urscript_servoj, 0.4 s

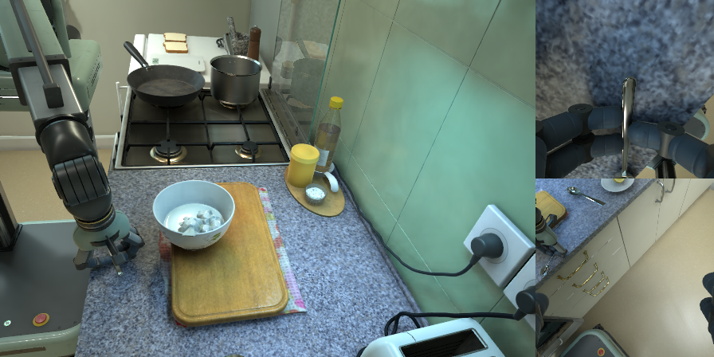R joints -5 115 28 28 -88 56, 544 -12 350, 37 50 -78, 73 -68 -10, 126, tips 0 -75 146, 12 74 147, -12 74 147. L joints 22 78 118 -7 -88 93, 489 377 3, -21 5 -98, 40 -91 -13, 2, tips 0 11 129, 12 -9 130, -12 -8 130. Torso joints 703. Camera 999 500 600, -76 24 -61, 20 97 12
servoj([-0.0877, 2.0071, 0.028, 0.4872, -1.5327, 0.9742]) # right
rq_move(0) # right
set_thumb([0.000, -0.075, 0.146]) # right
set_index([0.012, 0.074, 0.147]) # right
set_middle([-0.012, 0.074, 0.147]) # right
servoj([0.3785, 1.3639, 0.118, -0.1211, -1.5413, 1.6309]) # left
rq_move(250) # left
set_thumb([0.000, 0.011, 0.129]) # left
set_index([0.012, -0.009, 0.130]) # left
set_middle([-0.012, -0.008, 0.130]) # left
set_torso([0.703])

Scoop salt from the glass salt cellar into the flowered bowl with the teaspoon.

servoj([0.3799, 1.3960, 0.115, -0.1215, -1.5728, 1.6258]) # left
rq_move(255) # left
set_thumb([0.000, 0.009, 0.128]) # left
set_index([0.012, -0.009, 0.129]) # left
set_middle([-0.012, -0.007, 0.130]) # left
